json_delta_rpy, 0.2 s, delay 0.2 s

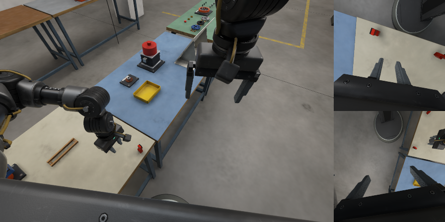R 380 -75 493, 0 0 -100, 0 100 0, 110. L 356 266 132, 0 0 -100, -93 37 0, 34. Camera 123 9 760, 59 7 -81, 12 -99 0

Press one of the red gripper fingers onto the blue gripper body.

{"left": {"position": {"x": 10.9, "y": -31.3, "z": -12.6}, "rotation": {"roll": 0.2, "pitch": 0.0, "yaw": -4.7}}}
